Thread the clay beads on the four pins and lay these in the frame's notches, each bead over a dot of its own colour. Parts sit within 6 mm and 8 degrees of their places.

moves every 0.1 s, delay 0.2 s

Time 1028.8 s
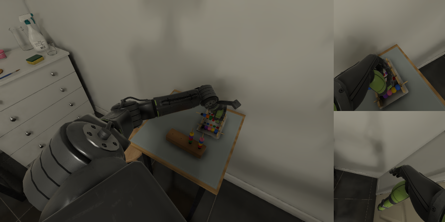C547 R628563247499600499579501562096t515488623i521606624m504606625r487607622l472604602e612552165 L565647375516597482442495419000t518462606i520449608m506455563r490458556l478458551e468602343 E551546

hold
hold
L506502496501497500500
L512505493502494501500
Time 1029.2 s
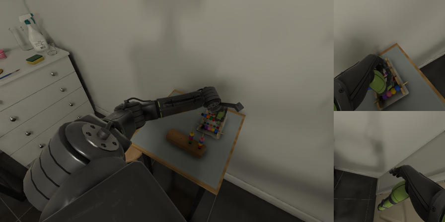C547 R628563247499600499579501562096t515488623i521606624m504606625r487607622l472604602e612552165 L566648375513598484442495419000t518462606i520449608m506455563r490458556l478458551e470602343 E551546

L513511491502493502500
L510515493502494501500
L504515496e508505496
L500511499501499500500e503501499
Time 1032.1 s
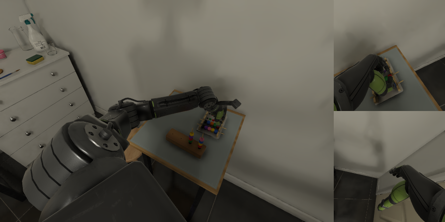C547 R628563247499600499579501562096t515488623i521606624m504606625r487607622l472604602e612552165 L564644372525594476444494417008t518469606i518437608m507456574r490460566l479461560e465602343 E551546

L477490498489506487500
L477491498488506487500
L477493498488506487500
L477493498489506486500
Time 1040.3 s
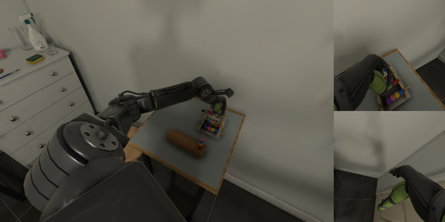C547 R628563247499600499579501562096t515488623i521606624m504606625r487607622l472604602e612552165 L567644381522594475439493421000t518462606i520449607m507455562r490457556l478459551e471598346 E551546

L503506502
hold
hold
hold
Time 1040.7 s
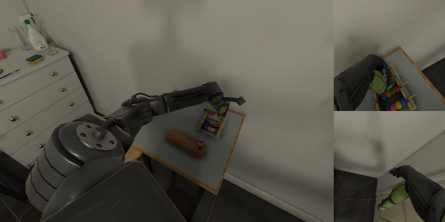C547 R628563247499600499579501562096t515488623i521606624m504606625r487607622l472604602e612552165 L570649383514598484443495418000t518462606i520449607m507455562r490457556l478459551e476599345 E551546

L505501496502497500500
L511504493504494501500
L513510491504493501500
L510513493503494500500
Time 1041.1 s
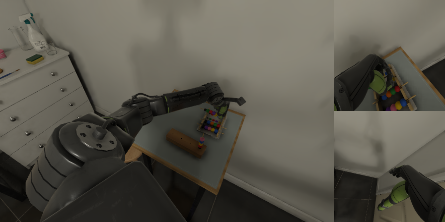C547 R628563247499600499579501562096t515488623i521606624m504606625r487607622l472604602e612552165 L572649382514598486445496416000t518462606i520449607m507455562r490457556l478459551e479600344 E551546

L504514495502497500500t501496498i500504497
L500512498501499500500
hold
L499501499
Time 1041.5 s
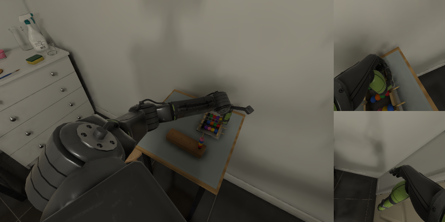C547 R628563247499600499579501562096t515488623i521606624m504606625r487607622l472604602e612552166 L575655380514599491451499413000t518462606i519449607m507455562r490457556l478459551e482603341 E551546

hold
hold
hold
hold
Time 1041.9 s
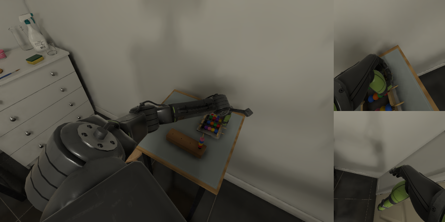C547 R628563247499600499579501562096t515488623i521606624m504606625r487607622l472604602e612552165 L575656380514599491451499413000t518462606i519449607m507455562r490457556l478459551e482603341 E551546

hold
L499499500t501497499i501503499
Lt500499500i500501500
Lt500502500i500498500
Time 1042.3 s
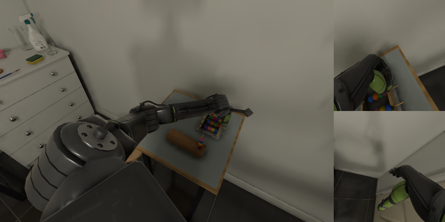C547 R628563247499600499579501562096t515488623i521606624m504606625r487607622l472604602e612552165 L575656380514599491451499413000t518462606i519449607m507455562r490457556l478459551e482603341 E551546

Lt500504500i499496500
Lt500507500i499490500m500500501r500501501l500500501
Lt500505501i499490500m500501506r500502504
Lt500503500m500501508r500501503l500502505
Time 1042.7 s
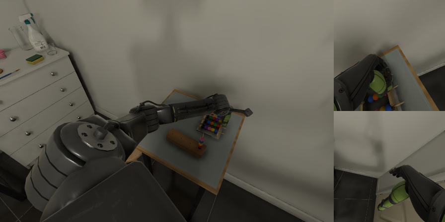C547 R628563247499600499579501562096t515488623i521606624m504606625r487607622l472604602e612552165 L575656380514599491451499413001t518466606i519444608m507455563r490457556l478459551e482603341 E551546

Lt500501500m500501507r500501506l500501503
Lm499500506r500501505l501503504
Lr500500504l501501503
Lr500500502l501501503
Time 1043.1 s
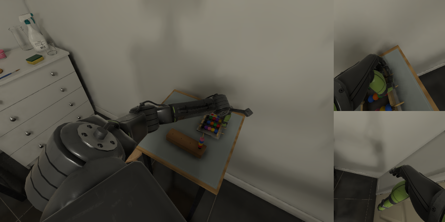C547 R628563247499600499579501562096t515488623i521606624m504606625r487607622l472604602e612552165 L575656380514599491451499413007t518469606i518437608m507457572r490459562l478461556e482603341 E551546

Lr500500502
L499496500m500500501l500500501
L499486500l500499501e499493504
L497477499500500498500e494491507
L491473495498499494500
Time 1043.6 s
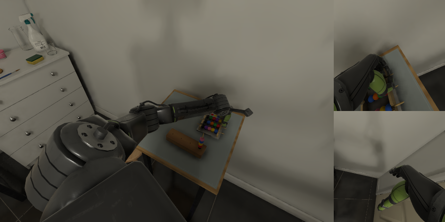C547 R628563247499600499579501562096t515488623i521606624m504606625r487607622l472604602e612552165 L575655380514599491451499413007t518469606i518437608m506457574r490459565l479461559e482602341 E551546

L483475491496498489500
L476478489495498485500
L472482486494498483500
L470485485494498482500
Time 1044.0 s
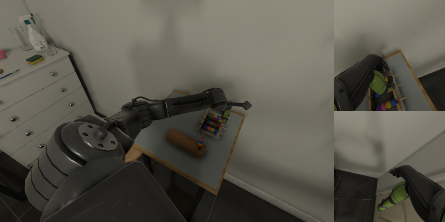C547 R628563247499600499579501562096t515488623i521606624m504606625r487607622l472604602e612552165 L572646378523597489453502412007t518469606i518437608m506457574r490459565l479461559e473601343 E551546

L470488485494498482500
L472490486494498483500
L473491486494498483500
L473492485494498482500
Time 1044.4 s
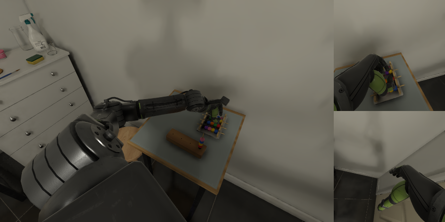C547 R628563247499600499579501562096t515488623i521606624m504606625r487607622l472604602e612552165 L559638371551584482457506410007t518469606i518437608m506457574r490459565l479461559e446599340 E551546

L472493485494498482500
L473494484494498482500
L473496484494499483500
L472497484494498483500
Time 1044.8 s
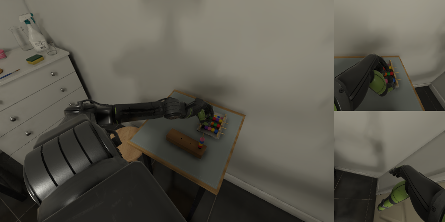C547 R628563247499600499579501562096t515488623i521606624m504606625r487607622l472604602e612552165 L548634365572566477462509408007t518469606i518437608m506457574r490459565l479461559e429597332 E551546

L472496484494498482500
L471497484494498482500
L471497483494498482500
L470497482494498482500
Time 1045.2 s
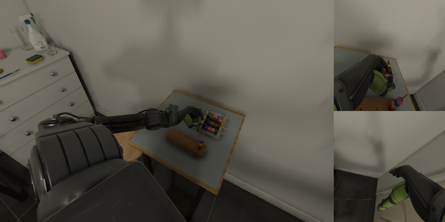C547 R628563247499600499579501562096t515488623i521606624m504606625r487607622l472604602e613552166 L537632359587543474467510406007t518469606i518437608m506457574r490459565l479461559e417600318 E551546

L470498482494498483500
L473499485495498487500
L480499489497499490500
L490499494
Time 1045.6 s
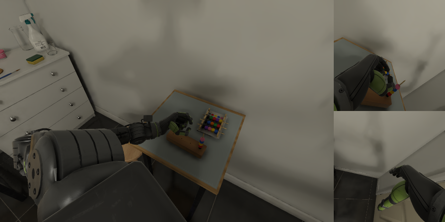C547 R628563247499600499579501562096t515488623i521606624m504606625r487607622l472604602e613552166 L524630352595517474473509404007t518469606i518437608m506457574r490459565l479461559e410599306 E551546

L498500498
hold
hold
hold
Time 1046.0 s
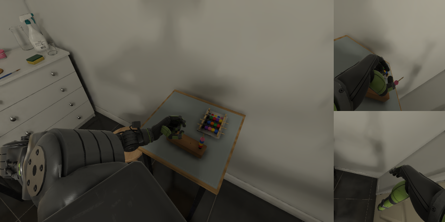C547 R628563247499600499579501562096t515488623i521606624m504606625r487607622l472604602e613552166 L520630350596511475474509404007t518469606i518437608m506457574r490459565l479461559e409599305 E551546

L508500497499500496500
L517500495497501491500
L523500494496501487500e521528497
L526501494496501486500
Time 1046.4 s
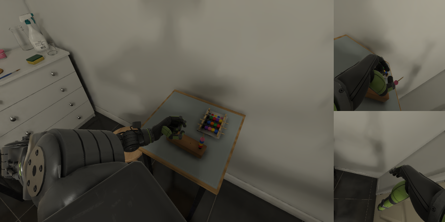C547 R628563247499600499579501562096t515488623i521606624m504606625r487607622l472604602e613552166 L522630349596508474474509404007t518469606i518437608m506457574r490459565l479461559e410601304 E551546

L526501493497501488500
L524500493498501492500
L521500494499500496500
L516499495
